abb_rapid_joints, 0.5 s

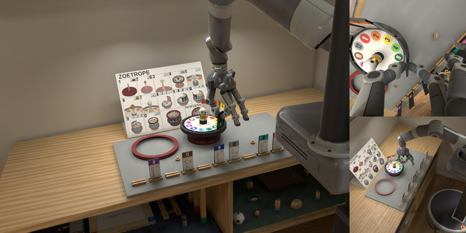R joints -52 50 -44 101 30 58 114, 577 185 904, -2 -1 -100, -80 -61 2, 2, tips 0 -15 175, 30 95 176, 0 10 178, -30 95 176. Torso joints 812. Base. Camera -548 529 1414, 91 -13 -40, -17 -98 -7
MoveAbsJ [-52.5,50.4,-44.1,101.3,29.8,57.6,114.0], vmax, fine, tool0;
g_MoveTo 1.6;
Set_thumb [0.0,-15.4,175.0];
Set_index [30.3,94.9,176.4];
Set_middle [0.0,9.6,177.7];
Set_ring [-30.3,94.8,176.5];
Set_torso [812.5];
Set_base [0.0,0.0,0.0];

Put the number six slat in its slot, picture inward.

g_MoveTo 16.0;
Set_thumb [0.0,-20.7,175.7];
Set_index [30.3,118.7,161.9];
Set_middle [0.0,18.2,177.5];
Set_ring [-30.3,119.8,160.9];
